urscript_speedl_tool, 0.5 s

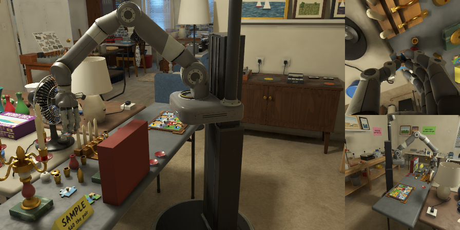R -510 538 1335, -1 100 -9, 65 -6 -76, 8, tips 0 -16 175, 30 13 177, 0 16 178, -30 13 177. Base. Camera 722, -1 34 94, 100 2 0

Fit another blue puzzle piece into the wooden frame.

speedl(in_tool([0.267, -0.089, -0.050, 0.03, -0.02, 0.57]), a=5)
rq_move(255)
set_thumb([0.000, 0.000, 0.000])
set_index([0.000, 0.000, 0.000])
set_middle([0.000, 0.000, 0.000])
set_ring([0.000, 0.000, 0.000])
set_base([0.000, 0.000, 0.000])
